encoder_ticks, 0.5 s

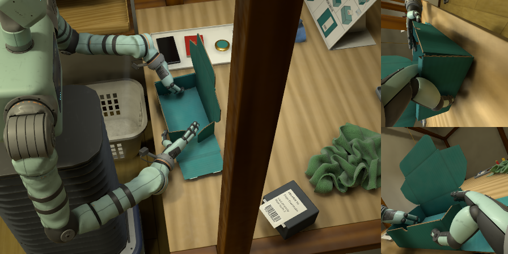R joints 2 19 -24 100 111 -34 -4, 394 -26 864, -3 98 -19, 98 7 18, 81, tips 12 15 101, 20 113 90, 3 117 96. L joints 7 30 -17 116 58 -67 -46, 442 182 828, 59 13 -80, -19 98 2, 6, tips 11 -30 104, 17 -49 104, 3 -49 105. Torso joints 275. Base. Camera 309 -953 2082, 9 60 -79, 99 -17 -1
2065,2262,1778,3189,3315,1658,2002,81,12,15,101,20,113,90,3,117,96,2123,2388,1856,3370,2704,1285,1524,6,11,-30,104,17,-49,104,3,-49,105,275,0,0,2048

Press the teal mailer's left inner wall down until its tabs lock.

2066,2261,1778,3187,3315,1658,2002,81,12,15,101,20,114,89,3,117,96,2111,2372,1854,3340,2694,1318,1482,0,12,-38,102,17,-47,104,4,-45,103,275,0,0,2048
